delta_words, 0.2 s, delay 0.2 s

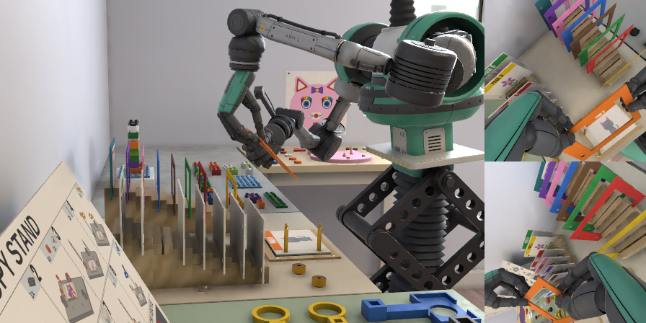R 44 181 1250, 6 -9 -99, -76 64 -10, 0, tips 15 38 125, 21 53 126, 4 52 125, -13 51 122, -28 51 109. L 30 147 1128, 56 82 13, 83 -56 2, 0, tips 16 -39 125, 21 -53 126, 4 -53 125, -12 -51 122, -28 -49 109. Base. Camera 391, 0 17 98, 100 -1 0

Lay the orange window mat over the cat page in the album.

R right 3 down 3 away 1 tipaway 1 tipright 2t502514495i499493497m500497498r500497499l500498500 L left 12 up 15 near 6 tipleft 1 open 7t500505500i499494500m500495500r500494500l500494500 B500500500
